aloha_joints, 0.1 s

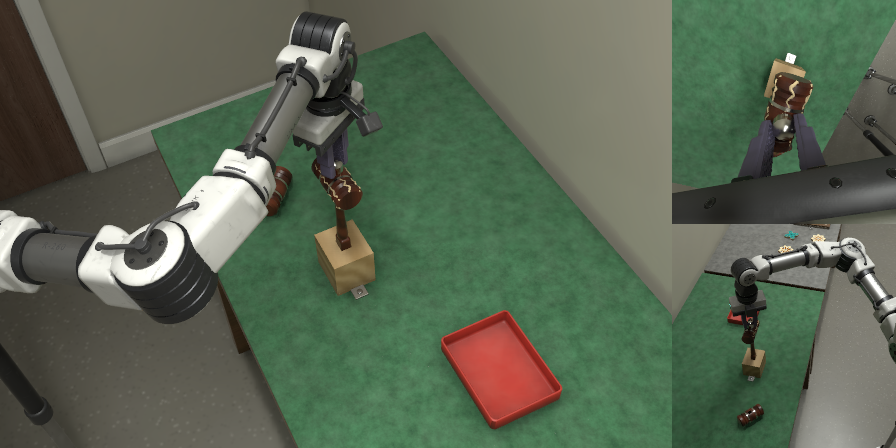R joints 48 105 -82 96 105 -96 101, 755 14 268, 0 0 -100, -78 -62 0, 22. Torso joints 645. Camera 557 -844 1189, 14 62 -77, 95 -30 -8
[0.841, 1.824, -1.426, 1.671, 1.839, -1.684, 1.762, 0.20, 0.645]

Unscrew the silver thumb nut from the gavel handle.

[0.834, 1.787, -1.393, 1.670, 1.806, -1.722, 1.229, 0.00, 0.645]
